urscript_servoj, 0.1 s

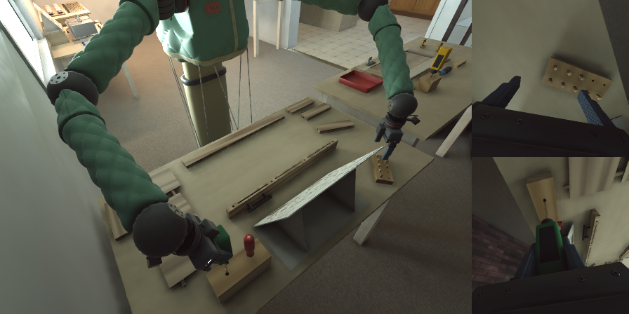R joints 67 53 -71 63 104 -81 -86, 903 -526 241, 0 44 -90, -100 0 0, 42. L joints 77 39 -106 76 85 -64 -93, 872 289 75, 0 0 -100, 72 -69 0, 104. Torso joints 868. Base. Camera 1155 -610 782, -62 38 -69, 57 82 -7
servoj([1.1719, 0.9247, -1.2444, 1.0986, 1.8160, -1.4061, -1.4923]) # right
rq_move(158) # right
servoj([1.3406, 0.6726, -1.8501, 1.3308, 1.4857, -1.1172, -1.6315]) # left
rq_move(15) # left
set_torso([0.868])
set_base([0.000, 0.000, 0.0000])

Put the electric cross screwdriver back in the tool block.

servoj([1.1682, 0.9200, -1.2416, 1.0904, 1.8219, -1.4064, -1.4880]) # right
rq_move(181) # right
set_base([0.000, 0.000, 0.0001])
